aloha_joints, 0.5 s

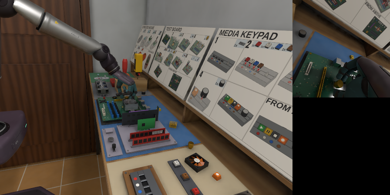R joints -15 22 -1 96 -32 35 53, 596 88 49, -2 0 -100, 95 -30 -1, 24, tips 15 28 124, 24 66 125, 6 68 126, -10 40 65, -22 39 59. Torso joints 506. Base. Camera 404 -673 372, 34 86 -38, 94 -34 6
[-0.261, 0.377, -0.019, 1.677, -0.563, 0.608, 0.933, 0.25, 0.015, 0.028, 0.124, 0.024, 0.066, 0.125, 0.006, 0.068, 0.126, -0.010, 0.040, 0.065, -0.022, 0.039, 0.059, 0.506, 0.000, 0.000, 0.000]

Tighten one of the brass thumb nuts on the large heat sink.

[0.508, 0.498, 0.715, 1.636, -0.031, 0.538, -0.492, 0.24, 0.015, 0.028, 0.124, 0.024, 0.066, 0.125, 0.006, 0.066, 0.126, -0.010, 0.040, 0.065, -0.022, 0.039, 0.060, 0.506, 0.000, 0.000, 0.001]
